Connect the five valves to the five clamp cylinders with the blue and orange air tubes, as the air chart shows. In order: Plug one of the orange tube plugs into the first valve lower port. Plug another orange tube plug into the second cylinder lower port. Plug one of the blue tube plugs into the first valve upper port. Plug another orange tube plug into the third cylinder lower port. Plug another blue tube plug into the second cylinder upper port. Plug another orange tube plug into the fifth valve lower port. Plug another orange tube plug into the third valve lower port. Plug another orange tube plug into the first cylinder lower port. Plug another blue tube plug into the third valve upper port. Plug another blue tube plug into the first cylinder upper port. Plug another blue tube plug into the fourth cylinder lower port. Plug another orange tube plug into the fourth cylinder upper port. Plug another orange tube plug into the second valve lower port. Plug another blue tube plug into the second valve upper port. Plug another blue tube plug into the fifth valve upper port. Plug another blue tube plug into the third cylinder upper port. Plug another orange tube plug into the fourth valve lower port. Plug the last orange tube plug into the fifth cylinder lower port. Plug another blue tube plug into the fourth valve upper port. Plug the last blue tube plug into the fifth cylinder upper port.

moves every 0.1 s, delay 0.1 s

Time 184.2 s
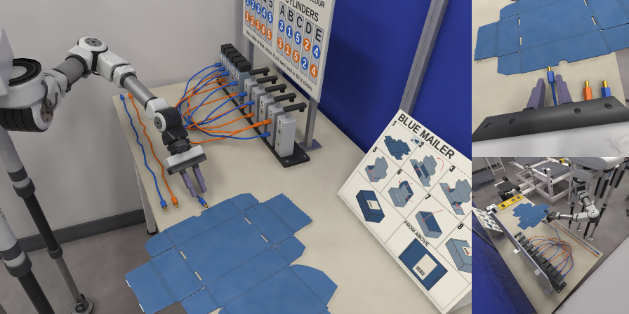C540 R476708452540571441417500444022e388643545

R503510495
R501506498
R500502500
hold
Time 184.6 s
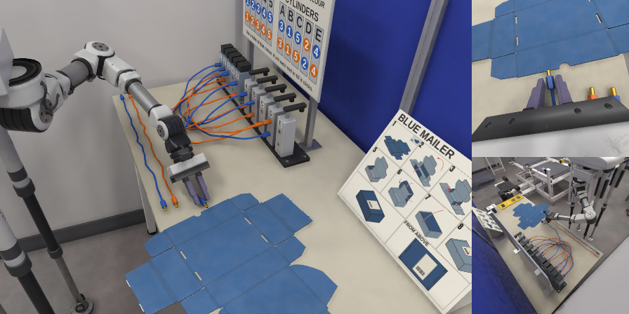C540 R478712449540571441417500444022e392645544

hold
R500500500500500501478
hold
hold
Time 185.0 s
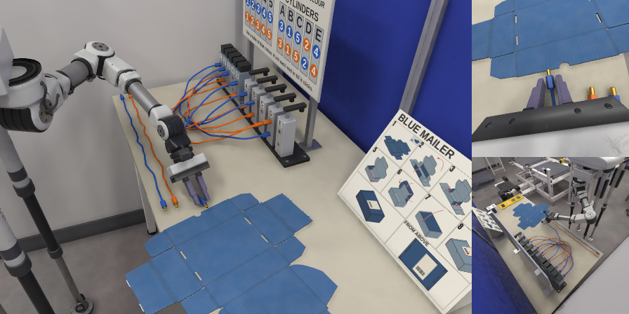C540 R477712449539571441417499444022e392645544

hold
hold
hold
R500488500500498500500
R501475500500496500500
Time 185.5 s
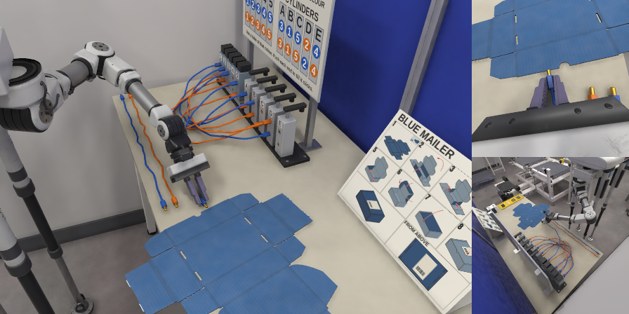C540 R477712449539571442418499443014e392645544

R501463500500494500500
R502454501500492500500
R504451507500489500500
R507454516500487500500
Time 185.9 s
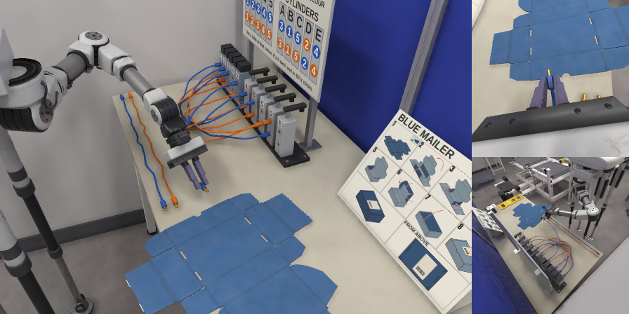C540 R478695450545571446424499435014e390637545

R513468529500485499500
R518483541500483500500
R521493548500482500500
R522496551501481500500
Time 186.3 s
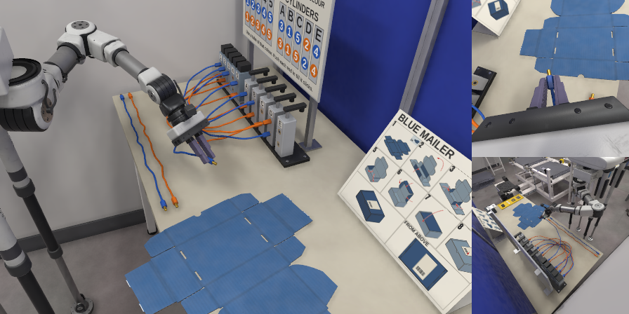C540 R484683464556571458441499419014e383629546

R522497551501481500500
R521498551500481500500
R521498551500481499500
R520497551501481500500
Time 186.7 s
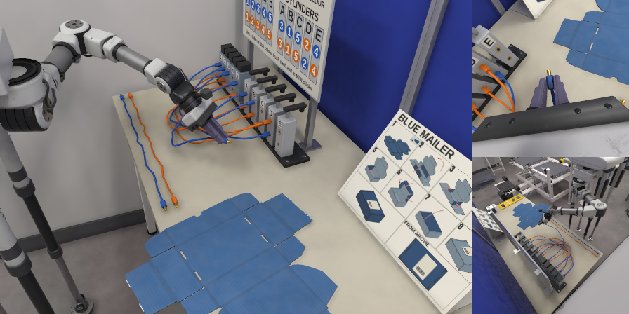C540 R494682486566571476466499406014e379629546

R520497551501482500500
R520497551500482500500
R520497551500481500500
R519498549501481500500
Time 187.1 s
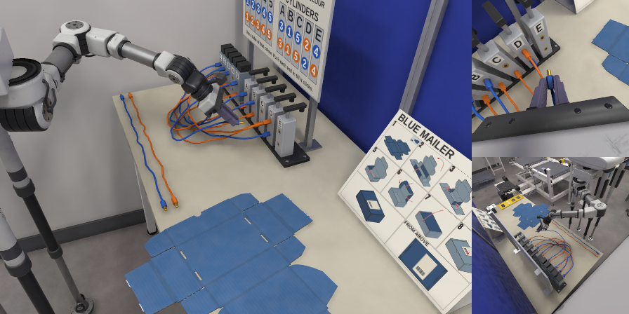C540 R503681508569572494493499400014e379629546

R518502542501482500500
R517507534500482500500
R516513524500482499500
R514516515501482499500
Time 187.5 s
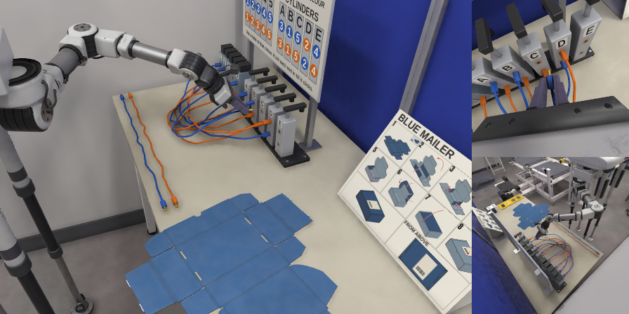C540 R511683525568572513520499402014e384631546

R511515509501486500500
R507511505501490500500
R503506502500495500500
hold
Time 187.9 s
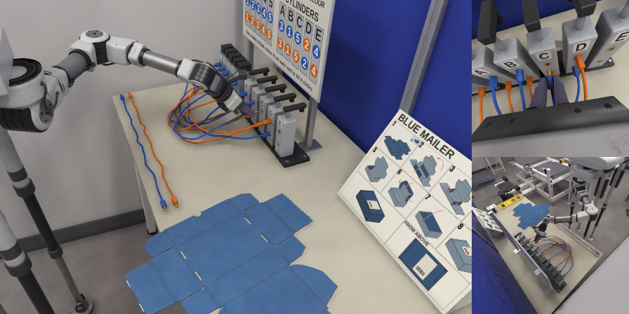C540 R515688529565572527538500408014e392636544

R500501500
hold
hold
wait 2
R504499502
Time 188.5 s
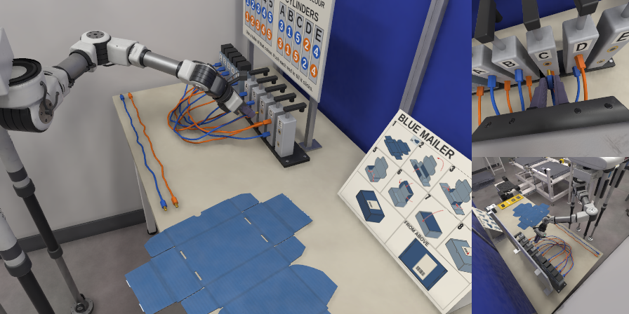C540 R515689529564572526539499408014e393636544

R508499504501500500500
R509500504
R508500503
R508500503e507496498
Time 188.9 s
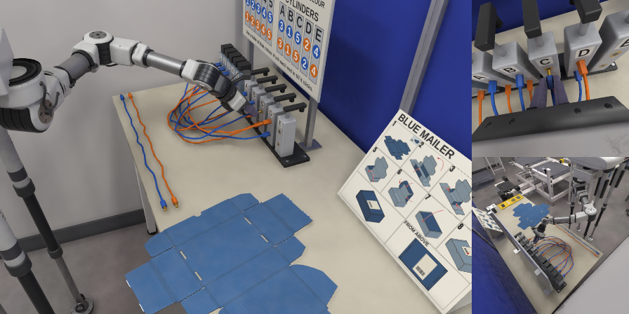C540 R518689530564572527539500408014e395636544

R509500503
R509500504
R509500504
R509500504
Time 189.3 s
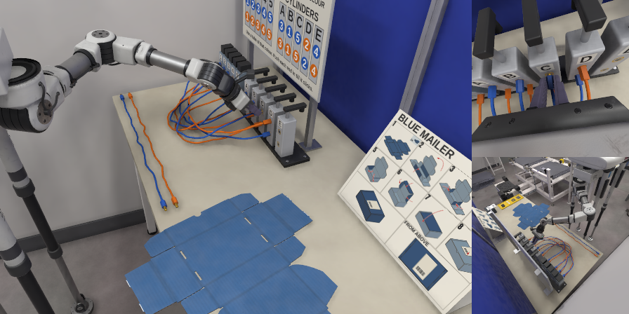C540 R521689531564572527539500408014e398635543

R508500504
R506500503
hold
R502500501
R499500500
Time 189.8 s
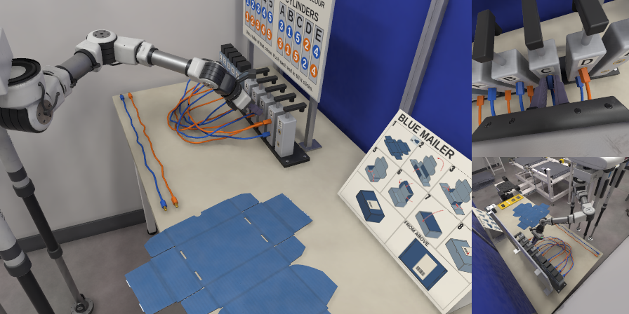C540 R522689532563573527539500408014e399635543

R499500499
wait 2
R499500499500500500514
R499500499500501500508
hold
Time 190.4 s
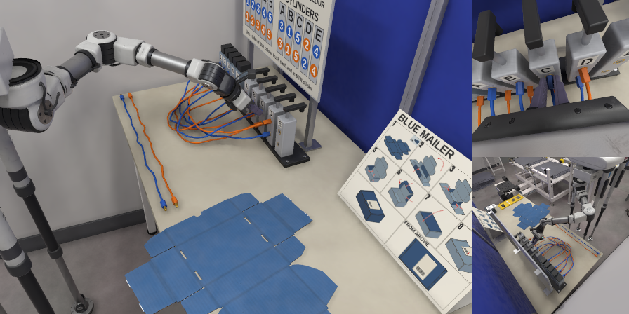C540 R522689532565571527539500408014e398636543

hold
hold
hold
hold
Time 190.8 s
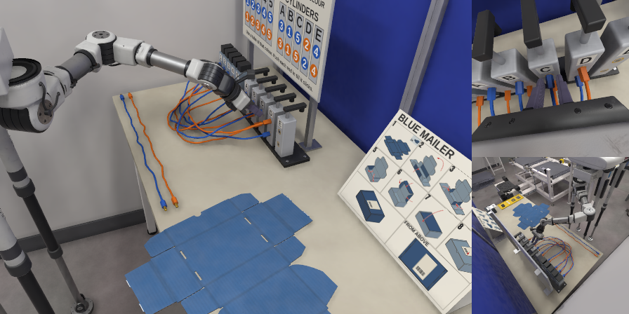C540 R521689531565571527538500407022e398636543

hold
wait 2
R493493498500496500500
R485486497500492500500
R475481497500488500500
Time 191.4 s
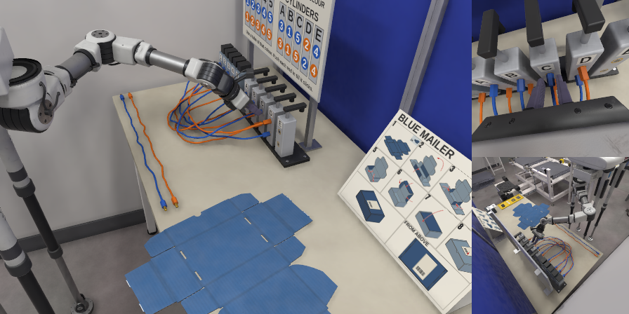C540 R519687531564571529541500409022e397635543

R466480501500484500500
R458488511500483500500
R454497520500484500500
R452504526500485500500
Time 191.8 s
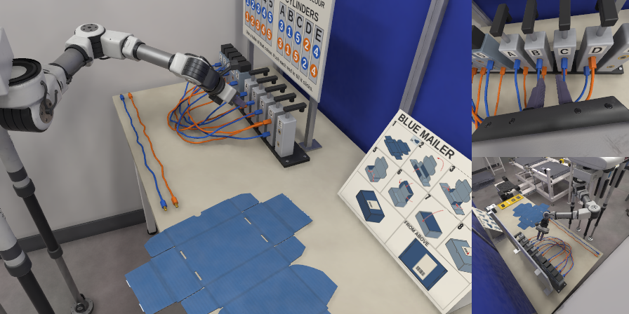C540 R504680534556571542561500420022e390631545

R451507528500486501500e463499504
R451508529500486501500e463498502
R452508528500486500500e465499500
R452508528500486500500
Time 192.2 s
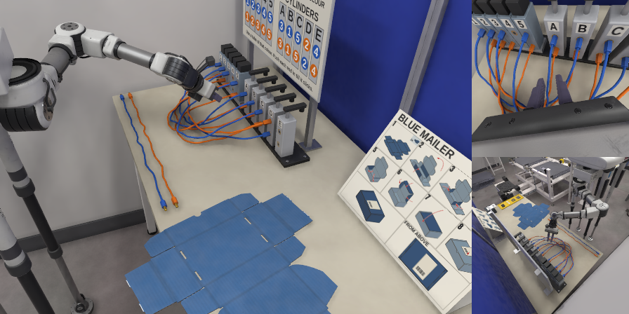C540 R483683546546571553576500435022e374631547

R452507528500486500500
R451508528500486501500
R452508528501486501500
R452507528501486501500
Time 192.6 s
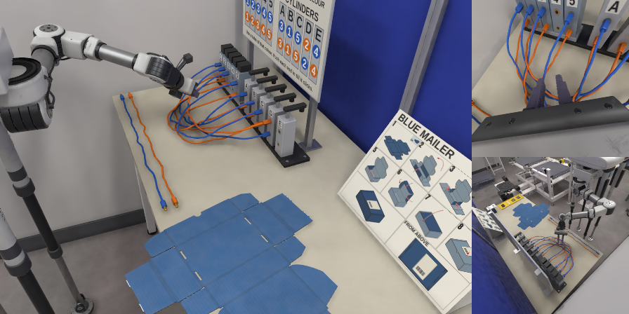C540 R462686558534571562588500452022e358632546

R452507527500486500500
R452507527500486500500e466500490
R452508527500486500500e469500489
R452507527500486500500e470501488
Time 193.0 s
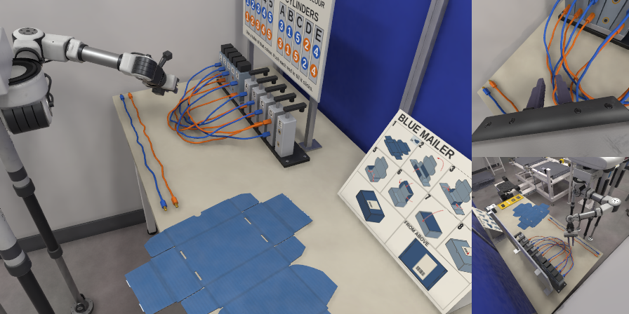C540 R442689570520571567596500471022e343633542

R451507526500486500500e471501487
R451507526500487501500
R452507527500487501500
R452508527500486500500
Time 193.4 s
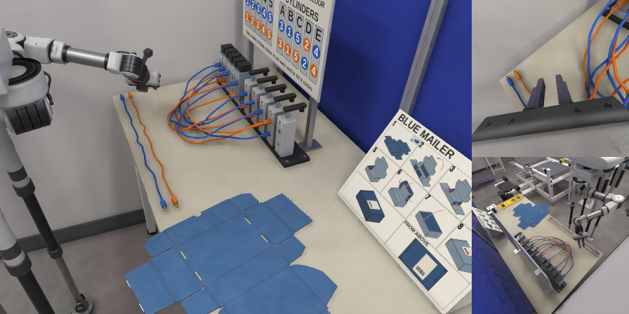C540 R421692582506571570600500491022e330633536

R454509525500485500500
R461512519500484500500
R472516513501483500500
R483521507501482500500
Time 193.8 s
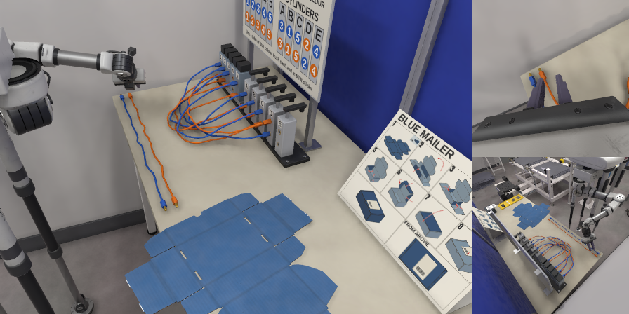C540 R403697592490571569599500514022e322636532

R492522503500483501500
R496518500500486501500
R498512499501490500500
R499507499500495500500
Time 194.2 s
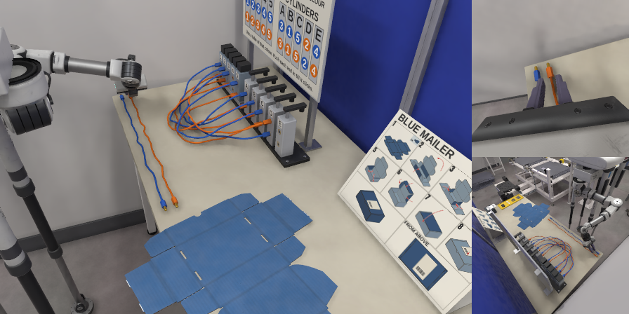C540 R399706593474571566593500536022e327643535

hold
R501500500500500500500
hold
R500500500
hold
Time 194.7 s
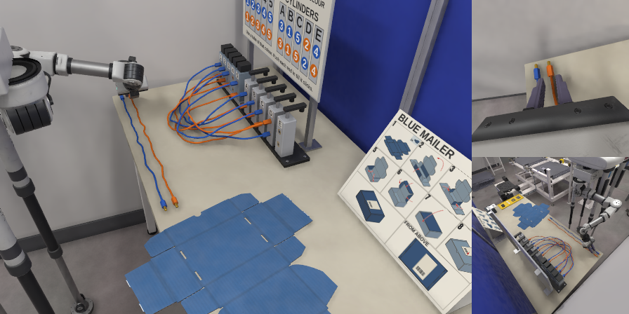C540 R399707593473571565592500538022e329644536

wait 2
R497503508
R494506516
R492510518
R493511515
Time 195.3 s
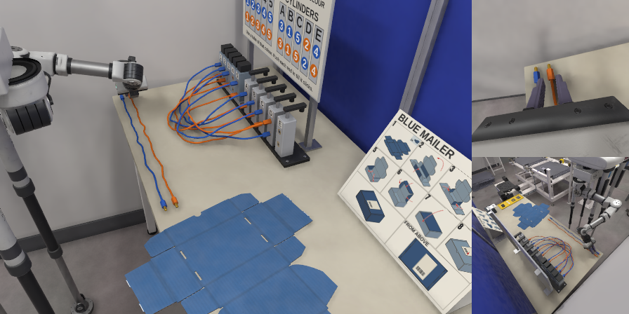C540 R398708596473571565592500538022e329645536

R496511510
R498510505
R499506502
hold
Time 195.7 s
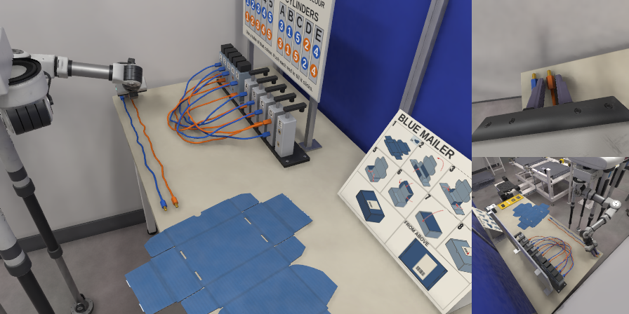C540 R396713601473571565592500538022e329647535

R500500500
hold
R500500500501500500478
hold
hold
